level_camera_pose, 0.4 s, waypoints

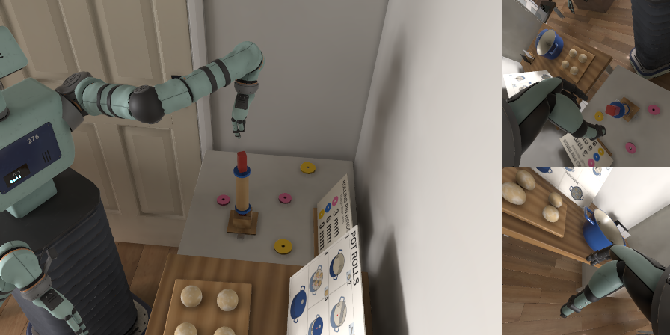R -422 1021 546, 0 100 0, 81 0 -59, 81, tips 13 -10 103, 18 89 104, 3 90 105. L -25 826 1048, 9 94 32, 23 -33 91, 36, tips 13 -6 104, 13 -73 105, 6 -37 62. Base. Camera 1262, 0 69 73, 100 0 0
R394755387500600500581500441081t500500500i500500500m500500500 L494707512509594532523467591036t500500500i500500500m500500500 B500500500

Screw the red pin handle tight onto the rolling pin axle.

done
